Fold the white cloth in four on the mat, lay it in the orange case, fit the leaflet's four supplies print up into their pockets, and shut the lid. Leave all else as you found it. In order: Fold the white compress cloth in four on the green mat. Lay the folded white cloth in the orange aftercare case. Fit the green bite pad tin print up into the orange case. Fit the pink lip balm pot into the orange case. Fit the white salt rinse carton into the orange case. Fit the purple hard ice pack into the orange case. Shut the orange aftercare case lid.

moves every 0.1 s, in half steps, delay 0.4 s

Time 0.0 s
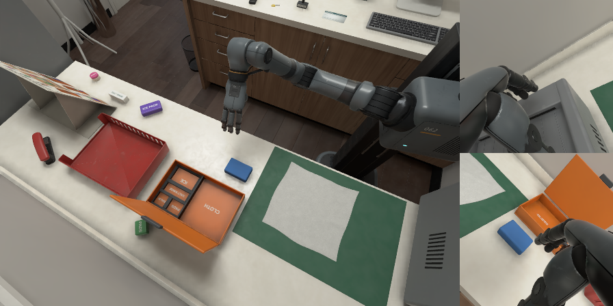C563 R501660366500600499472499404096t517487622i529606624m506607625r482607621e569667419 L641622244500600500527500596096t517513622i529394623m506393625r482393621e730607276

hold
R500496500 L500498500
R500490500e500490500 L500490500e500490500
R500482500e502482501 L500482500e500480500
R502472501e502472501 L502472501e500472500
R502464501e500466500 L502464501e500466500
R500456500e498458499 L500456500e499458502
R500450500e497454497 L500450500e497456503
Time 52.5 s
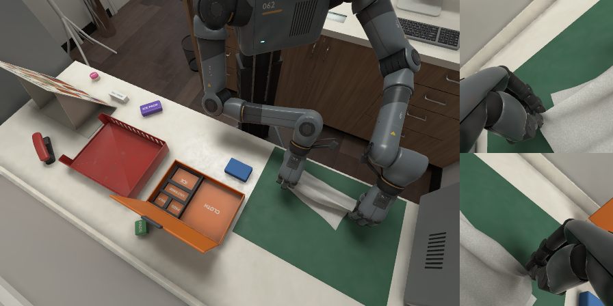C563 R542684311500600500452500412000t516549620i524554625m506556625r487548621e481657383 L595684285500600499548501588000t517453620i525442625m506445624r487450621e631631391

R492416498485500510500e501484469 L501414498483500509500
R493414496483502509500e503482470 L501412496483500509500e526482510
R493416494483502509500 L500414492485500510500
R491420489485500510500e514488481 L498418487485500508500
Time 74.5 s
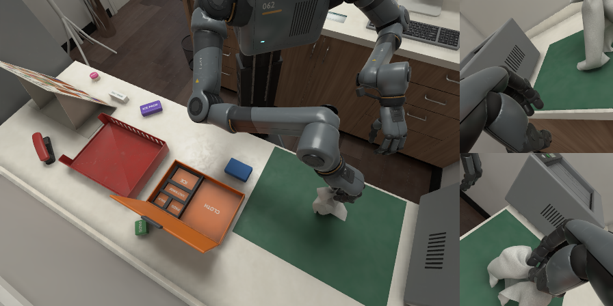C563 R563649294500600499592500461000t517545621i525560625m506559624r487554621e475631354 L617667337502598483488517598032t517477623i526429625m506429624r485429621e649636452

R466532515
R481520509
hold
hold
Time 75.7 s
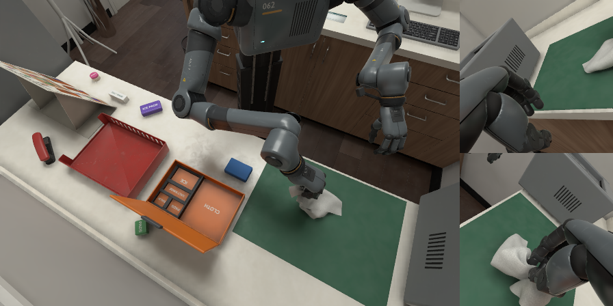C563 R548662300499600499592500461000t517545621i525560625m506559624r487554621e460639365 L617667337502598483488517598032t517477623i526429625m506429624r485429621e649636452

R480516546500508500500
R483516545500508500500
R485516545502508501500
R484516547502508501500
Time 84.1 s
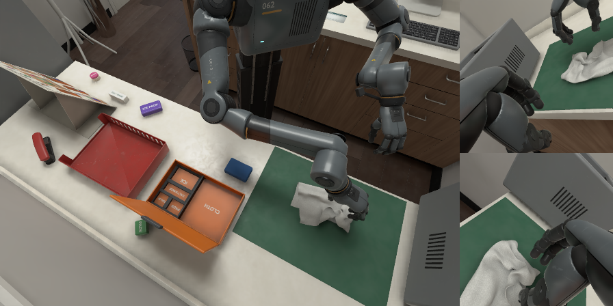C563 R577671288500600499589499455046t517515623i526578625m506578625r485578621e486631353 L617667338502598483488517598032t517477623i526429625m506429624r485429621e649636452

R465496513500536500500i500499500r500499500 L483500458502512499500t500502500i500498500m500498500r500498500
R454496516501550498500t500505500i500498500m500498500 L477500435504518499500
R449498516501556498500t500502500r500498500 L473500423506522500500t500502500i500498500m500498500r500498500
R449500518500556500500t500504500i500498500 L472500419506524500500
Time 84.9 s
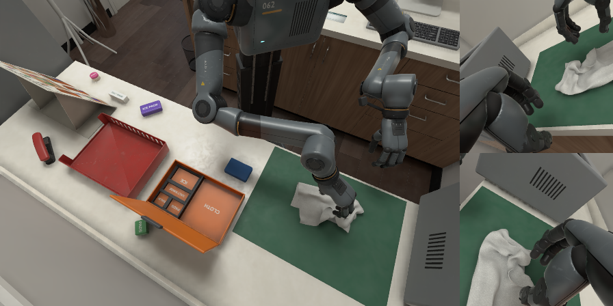C563 R568671292501600499569499428042t517518624i526576625m506577625r485577621e478638359 L613667325500599486500514599035t517479623i526427625m506427625r485427621e650637437

R446502520499556502500m500499500 L470508418504524499500
R446504520500556500500 L472508419504522499500
R446506520498558499500t501500500 L472510419505522497500
R446506522498558501500 L472512419505522497500
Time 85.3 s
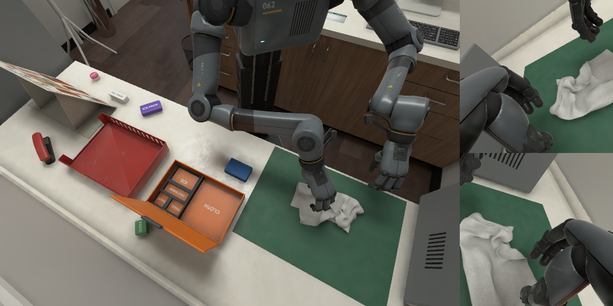C563 R557670296501600498533498406041t516519624i526575625m506576625r485576621e473644366 L607668307499600491517509598038t517481623i526426625m506426625r485426621e647634417

R448506522499556502500 L471512421505522497500
R453508517499550502500e509512513 L476512433502520499500
R460508515499542502500 L480508448502516499500
R477504508499524502500 L490504472
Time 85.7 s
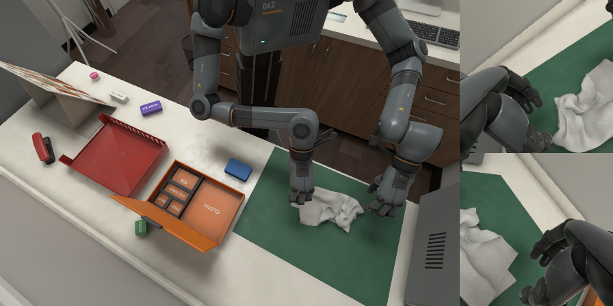C563 R545671300500600496491496400040t516518624i526575625m506575624r485576621e472649372 L601670290499600496534504594039t517481623i526426625m506425625r485425621e639630398

hold
R501500502
hold
hold
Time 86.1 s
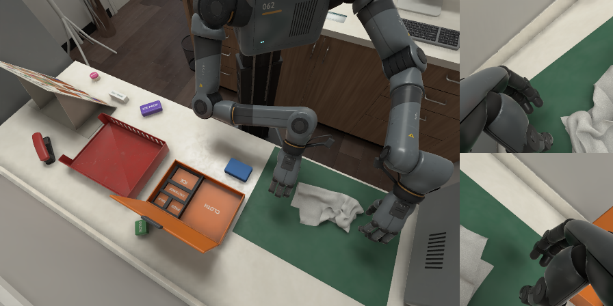C563 R535672304498600495455495411040t517518624i526575625m506575624r485576621e474653376 L596673275500600500547500588039t517481623i526426625m506425625r485425621e627623383

hold
R498500499
R498500499 L500500500
hold
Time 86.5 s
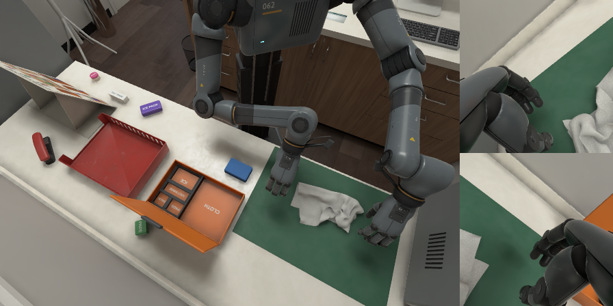C563 R534672305498600495452494412040t517518624i526575625m506575624r485576621e474653376 L595673274500600500548500588039t517481623i526426625m506425625r485425621e626623382

hold
R513510483502496501500t500502500i500497500m500498500r500497500
R527518464502492501500t500505500m500499500
R539522451502488499500t500502500i500498500m500498500
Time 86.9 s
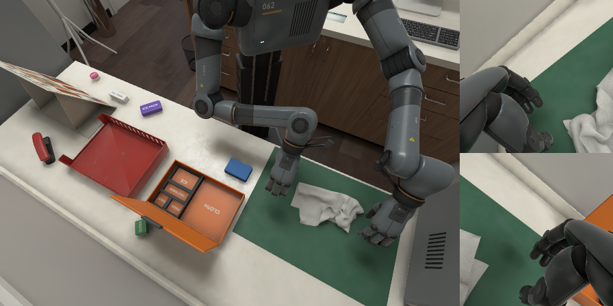C563 R534673305498600495453494412040t517518624i526575625m506575624r485576621e474653376 L595673274500600500548500588039t517481623i526426625m506425625r485425621e626623382

R545526445502484499500t500506499i500497499
R549528441502484499500t500499500i500499500
R548530443502484499500i500501500
R545532445501484498500
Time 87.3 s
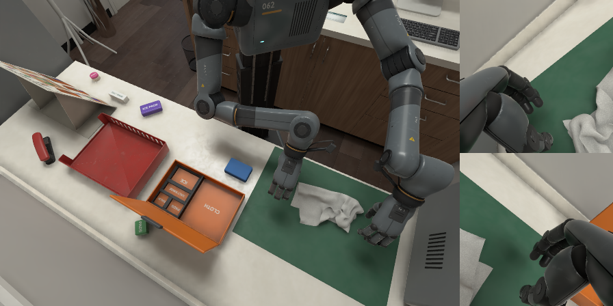C563 R536675301498600496455495411037t517520624i526573625m506574624r485574621e477652374 L595673274500600500548500588039t517481623i526426625m506425625r485425621e626623382

R542534450501484496500i500501500e533474474
R532540463501488498500e524480482
R519542478
R507528492499498498500
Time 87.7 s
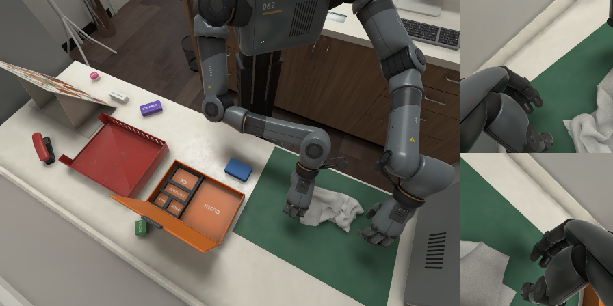C563 R546681289498600499465498406034t517522623i526572624m506573624r485573621e485647368 L595673274500600500548500588039t517481623i526426625m506425625r485425621e626623382

R502508499
hold
R500500500500500500500
hold
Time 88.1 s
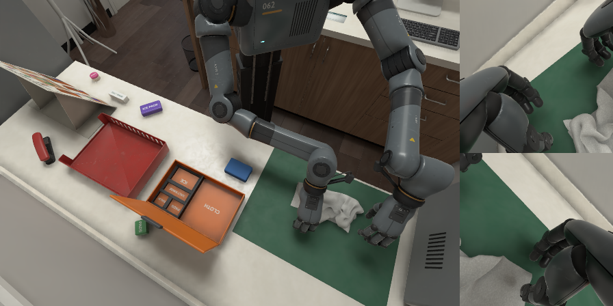C563 R553689280499600500473500404035t517521624i526573624m506573624r485573621e491643364 L595673274500600500548500588039t517481623i526426625m506425625r485425621e626623382

hold
hold
hold
R499498502
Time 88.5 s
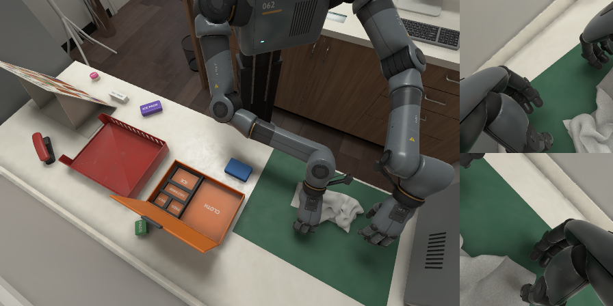C563 R553690280500600499473499404035t517521624i526573624m506573624r485573621e491643364 L595673274500600500548500588039t517481623i526426625m506425625r485425621e626623382

R501498502
hold
hold
hold
R500510500
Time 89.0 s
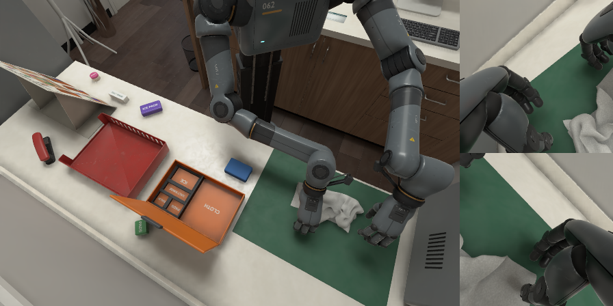C563 R553690280500600500473500404035t517521624i526573624m506573624r485573621e491643364 L595673274500600500548500588039t517481623i526426625m506425625r485425621e626623382

R500522500
R502528501
R500524500
R500512500
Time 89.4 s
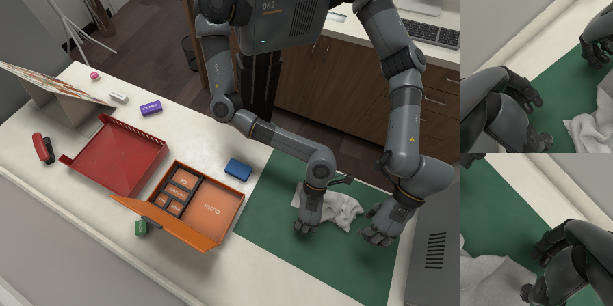C563 R553690280500600499473500404035t517521624i526573624m506573624r485573621e491643364 L595673274500600500548500588039t517481623i526426625m506425625r485425621e626623382

hold
hold
hold
R499510502r500497500
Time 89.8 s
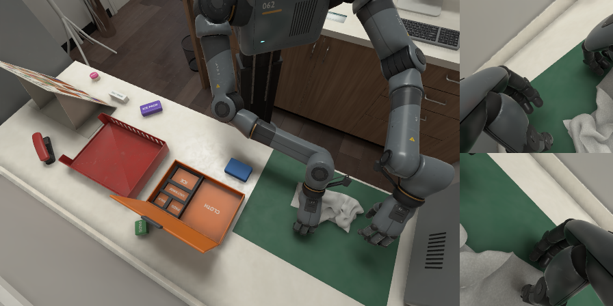C563 R553694280500600499473499404036t516521623i526573624m506573624r485573621e492644365 L595673274500600500548500588039t517481623i526426625m506425625r485425621e626623382

R499508504t501507500i500497500m500498500r500495500
R500508506t500501500i500499500r500498500
R500508506t500504500i500496500m500495500r500495500
R500508506t500503500i500496500m500495500
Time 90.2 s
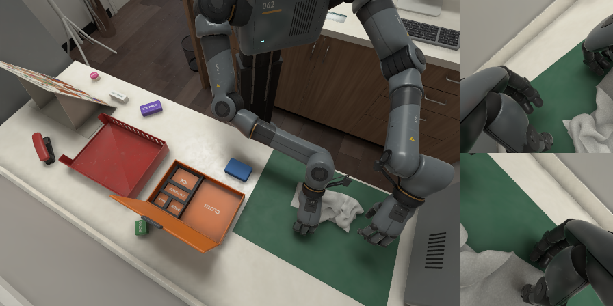C563 R553694280500600500473500404035t516521623i526573624m506573624r485573621e492644365 L595673274500600500548500588039t517481623i526426625m506425625r485425621e626623382

R500506506m500495500r501494500
R500506506t501502501i500496500m500495500
R500506506t501502501i500496500m500495500r500495500
R500506506t501502501i500496500m500495500
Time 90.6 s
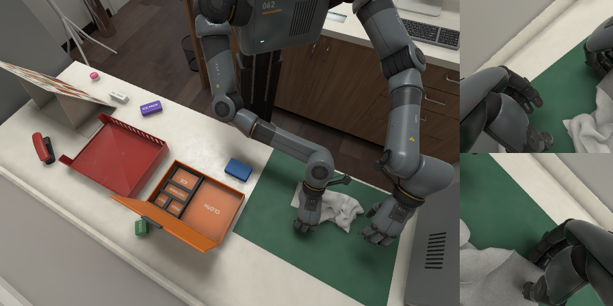C563 R554694281500600500473500404028t516525623i526570624m506569624r486568621e492644365 L595673274500600500548500588039t517481623i526426625m506425625r485425621e626623382

R500508506t500503500i500496500m500495500r500495500
R500508506t500503500i500496500m500495500
R500508506t500503500i500496500m500495500r500495500
R500508506t500503500i500495500m500495500r501494500
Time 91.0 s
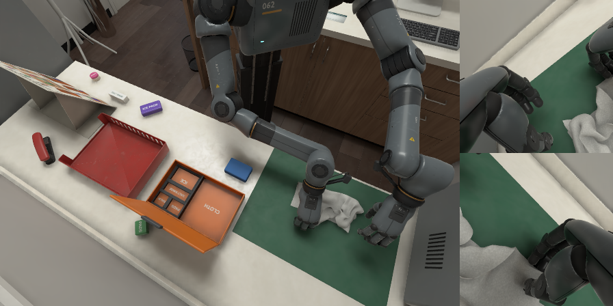C563 R554694282500600500473500404018t516530623i525565624m506563625r486562621e492645366 L595673274500600500548500588039t517481623i526426625m506425625r485425621e626623382

R500508508t500503501i500495500m500495500r501494500
Rt500503501i500495500m500495500r501494499
Rt500503500i500495500m500494499r501494499
R499508502t500505500i500495500m500498499
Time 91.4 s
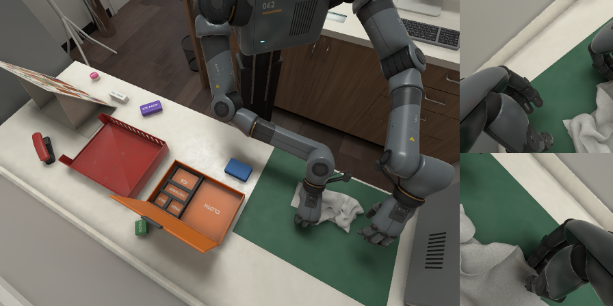C563 R554694284500600499473499404008t516534623i525561625m506557625r487557621e491645366 L595673274500600500548500588039t517481623i526426625m506425625r485425621e626623382

Rt500506500i499494500
Rt500504500i499494500
Rt501501499i499493498
Rt502518493i499488495m500492497
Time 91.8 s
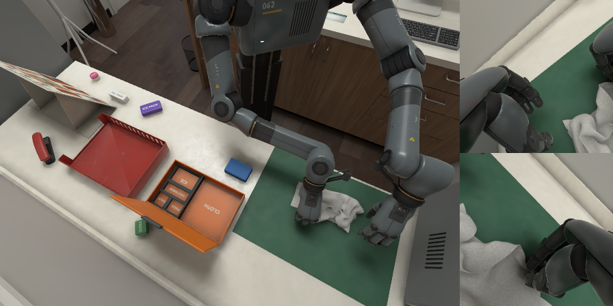C563 R555694284500600499473499404001t516537624i524556625m506555626r487549621e491646367 L595673274500600500548500588039t517481623i526426625m506425625r485425621e626623382

R497504503t504532486i499482492m500488495
R494490505t506542479i498479489m500486494
R494474505m500488494
R493462504m500488494
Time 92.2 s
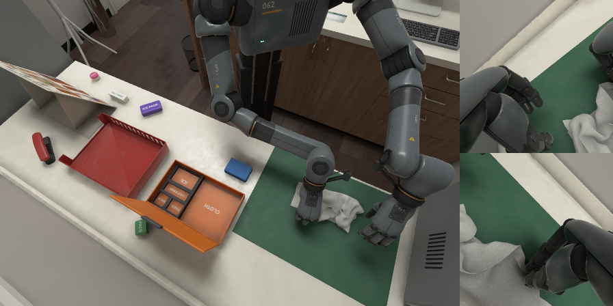C563 R555694284500600499473499404000t516537624i524550625m506555625r487548620e491645367 L595673274500600500548500588039t517481623i526426625m506425625r485425621e626623382

R493460504
R493462504
R495470503
R498484501
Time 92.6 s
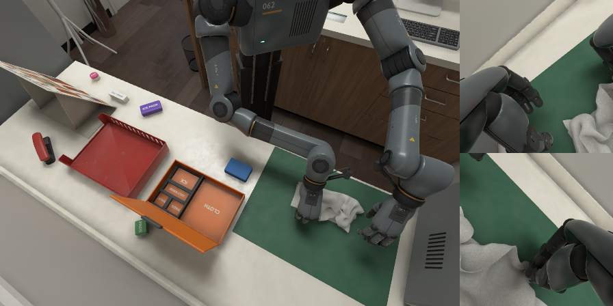C563 R554690285500600499473499404000t514545623i523544622m506554625r487548620e490646367 L595673274500600500548500588039t517481623i526426625m506425625r485425621e626623382

hold
hold
hold
hold
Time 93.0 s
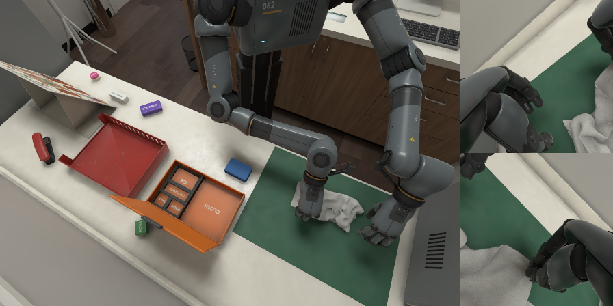C563 R553683286500600500473500404000t514545623i523545623m506555625r487548620e489645366 L595673274500600500548500588039t517481623i526426625m506425625r485425621e626623382

R483490508498502501500e481502501
R467482513498504501500e467506505
R455480518498506501500e463510512
R455476518496508501500e464510515
R455478518496508501500
R457478519498506501500
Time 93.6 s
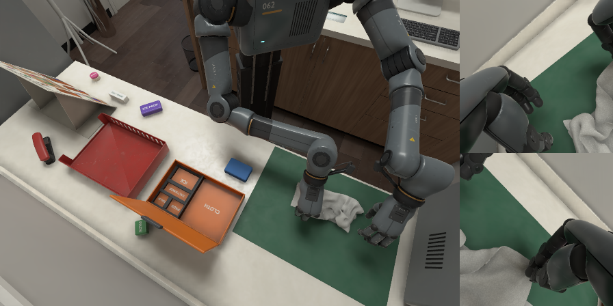C563 R550682286499600498472498404000t514545623i523545623m506555625r487548620e485646366 L595673274500600500548500588039t517481623i526426625m506425625r485425621e626623382

R457478519498506501500
R455478518497506503500
R455478518497506503500
R457476519498508501500
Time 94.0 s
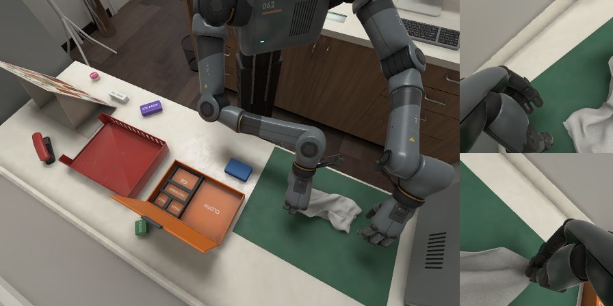C563 R542677290499600496468496405000t514545623i523545623m506555625r487548620e479648369 L595673274500600500548500588039t517481623i526426625m506425625r485425621e626623382

R457478519498508501500
R462482516498506501500
R477490508
R493496502
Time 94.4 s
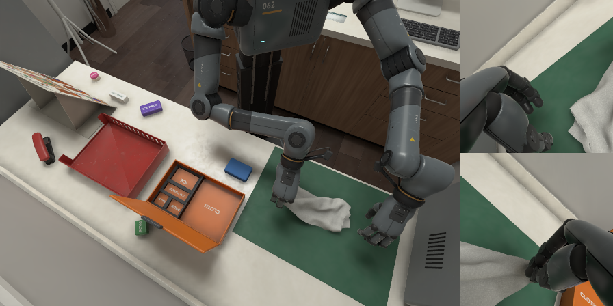C563 R533673294498600493464493407000t513545623i523545623m506555625r487548620e472649372 L595673274500600500548500588039t517481623i526426625m506425625r485425621e626623382

hold
R502500501
hold
hold
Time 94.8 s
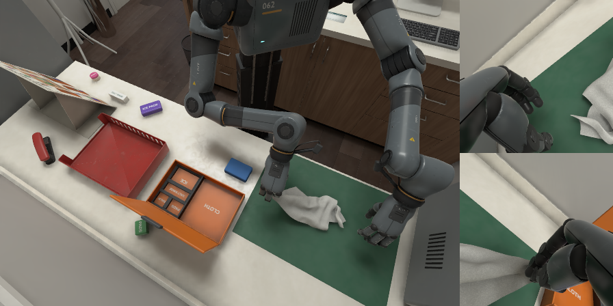C563 R525669297497600491460491409000t513545623i523545623m506555625r487548620e467650376 L595673274500600500548500588039t517481623i526426625m506425625r485425621e626623382

R500502500 L477512501500494500500t500498500i500501500m500502500r500502500
R500504500 L452526500500488500500t500496500i500502500m500501500
R501506498 L433536501500484500500t500499500m500502500
R501508498 L425540501500480500500t500495500i500503500
